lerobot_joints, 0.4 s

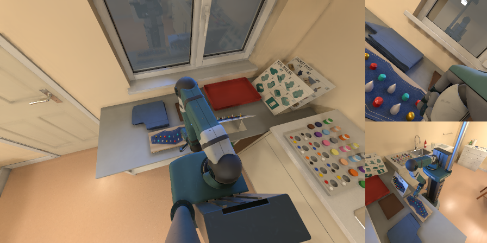R joints -12 72 142 -87 7, 383 91 70, 26 13 -96, 96 11 27, 0, tips 21 44 80, 17 48 125, 6 43 74. Torso joints 778. Base. Camera 6 160 933, 50 -9 -86, -19 -98 0
{"j1.pos": -12.5, "j2.pos": 71.8, "j3.pos": 142.1, "j4.pos": -86.8, "j5.pos": 7.0, "grip.pos": 0, "thumb_x.pos": 20.9, "thumb_y.pos": 44.4, "thumb_z.pos": 80.5, "index_x.pos": 17.1, "index_y.pos": 48.1, "index_z.pos": 124.6, "middle_x.pos": 6.1, "middle_y.pos": 43.4, "middle_z.pos": 74.2, "t1.pos": 778.1, "forward.pos": 0.0, "left.pos": 0.0, "turn_left.pos": 0.0}

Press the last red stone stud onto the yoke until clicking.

{"j1.pos": -10.7, "j2.pos": 71.6, "j3.pos": 136.6, "j4.pos": -81.2, "j5.pos": 6.9, "grip.pos": 0, "thumb_x.pos": 21.7, "thumb_y.pos": 44.8, "thumb_z.pos": 80.4, "index_x.pos": 17.3, "index_y.pos": 48.3, "index_z.pos": 124.3, "middle_x.pos": 6.1, "middle_y.pos": 43.2, "middle_z.pos": 75.0, "t1.pos": 778.1, "forward.pos": 0.0, "left.pos": 0.0, "turn_left.pos": 0.0}
